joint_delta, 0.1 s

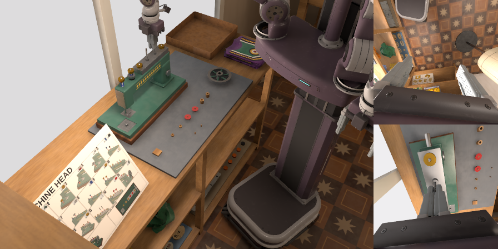R joints 46 53 -9 95 0 41 -65, 388 -524 289, 1 -1 -100, -34 94 -1, 4. L joints 36 -19 45 100 0 54 -36, 294 359 432, 0 0 -100, 0 100 0, 94. Torso joints 935. Base. Camera 1072 623 1230, -41 -55 -73, -80 60 -1

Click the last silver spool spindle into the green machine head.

R500509503495501494499496 L498500500500499501503500 B500500500
